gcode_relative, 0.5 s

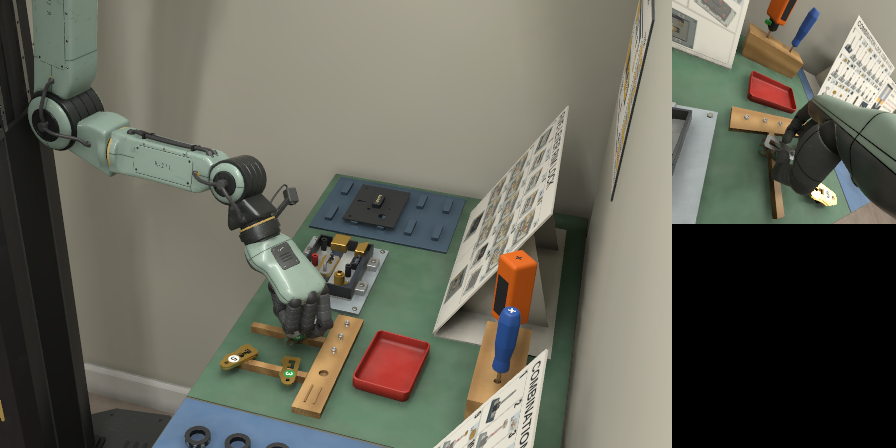R 448 -158 29, 3 -2 -100, 78 -63 4, 6, tips 22 37 128, 24 72 131, 8 54 78, -13 51 69. Base. Camera 631 -1249 899, -10 85 -52, 99 14 4

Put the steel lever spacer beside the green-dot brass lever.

G91 G1 X1.0 Y-24.6 Z2.1 A0.3 B-0.1 C11.4 S0.0
